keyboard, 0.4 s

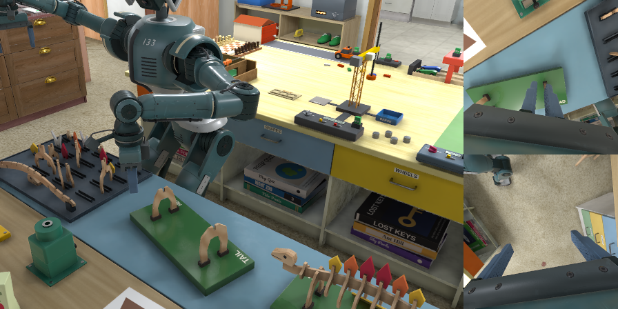R -802 465 1639, 1 100 1, -73 1 -68, 110. L -226 593 899, 0 100 -1, -22 1 98, 15. Base. Camera 745, 1 49 87, 100 -3 0

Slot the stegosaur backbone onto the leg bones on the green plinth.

L> a81 f10 w45 e11
